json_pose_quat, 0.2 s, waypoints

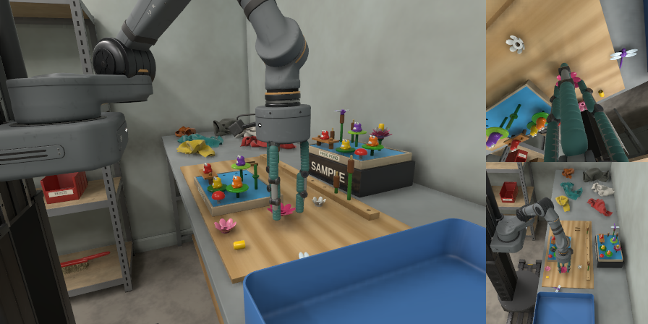R 448 -143 46, 0 0 -100, 18 -98 0, 49. Base. Camera 220 -595 279, 30 92 -26, 95 -32 -5
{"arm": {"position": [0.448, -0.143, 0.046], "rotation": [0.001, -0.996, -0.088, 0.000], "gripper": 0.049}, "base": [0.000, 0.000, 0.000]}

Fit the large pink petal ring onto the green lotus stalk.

{"arm": {"position": [0.450, -0.108, 0.077], "rotation": [0.002, -0.992, -0.128, 0.001], "gripper": 0.045}}
